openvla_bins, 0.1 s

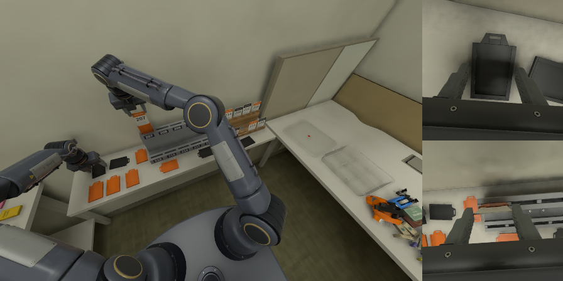R -326 -127 620, -14 34 93, 92 -31 25, 53. L -597 142 735, -10 48 87, 88 -37 31, 65. Base. Camera 684, 0 -63 -78

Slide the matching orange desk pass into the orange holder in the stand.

128 134 136 128 128 128 110 128 129 129 128 128 128 150 128 128 128
